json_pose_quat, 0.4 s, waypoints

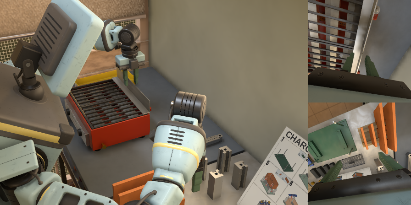R 477 -319 242, 0 0 -100, 0 100 0, 110. L 541 333 178, 0 0 -100, 100 9 0, 33. Base. Camera 107 -1007 943, 32 79 -53, 93 -37 0
{"right": {"position": [0.477, -0.319, 0.242], "rotation": [0.000, 0.000, 1.000, 0.000], "gripper": 0.110}, "left": {"position": [0.541, 0.333, 0.178], "rotation": [0.002, 0.674, 0.739, 0.000], "gripper": 0.033}, "base": [0.000, 0.000, 0.000]}

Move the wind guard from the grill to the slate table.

{"right": {"position": [0.477, -0.318, 0.242]}, "left": {"position": [0.541, 0.333, 0.156]}}
